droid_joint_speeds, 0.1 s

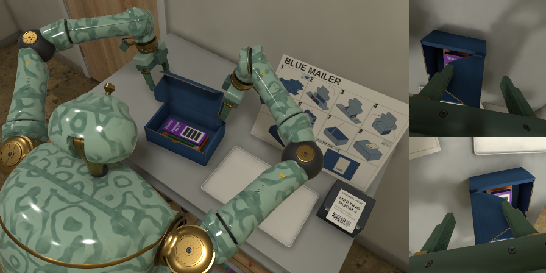R joints 126 29 -90 82 -102 108 -73, 599 -105 955, -1 25 -97, -100 -6 -1, 76. L joints 137 35 -106 86 152 -98 166, 595 149 956, 0 -25 -97, 100 -1 0, 76. Torso joints 143. Base. Camera -46 -354 1701, 54 28 -80, 48 -88 2

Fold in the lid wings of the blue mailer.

[-0.10, 0.06, 0.13, 0.08, 0.08, -0.16, -0.17, 0.31, -0.09, 0.09, 0.15, 0.11, -0.08, 0.10, -0.26, 0.31, 0.000, 0.000, 0.000, 0.00]
